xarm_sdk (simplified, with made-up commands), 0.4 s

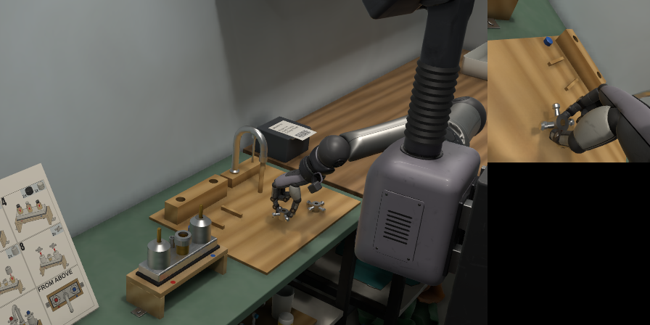R 394 -259 59, 0 0 -100, 100 2 0, 10, tips 13 23 104, 13 53 106, 5 37 58, -8 34 51. Base. Camera -210 1127 928, 41 -79 -45, -87 -49 7
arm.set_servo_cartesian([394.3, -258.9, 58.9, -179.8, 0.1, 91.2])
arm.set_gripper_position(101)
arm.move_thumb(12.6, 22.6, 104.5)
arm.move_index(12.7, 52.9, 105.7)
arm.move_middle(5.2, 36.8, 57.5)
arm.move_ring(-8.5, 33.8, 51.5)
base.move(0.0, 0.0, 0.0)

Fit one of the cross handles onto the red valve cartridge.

arm.set_servo_cartesian([389.6, -205.1, 82.1, -180.3, 0.2, 83.7])
arm.set_gripper_position(0)
arm.move_thumb(13.6, 30.7, 102.4)
arm.move_index(13.7, 44.9, 103.7)
arm.move_middle(5.3, 36.8, 54.3)
arm.move_ring(-8.5, 35.6, 48.3)
base.move(0.1, 0.0, 0.0)
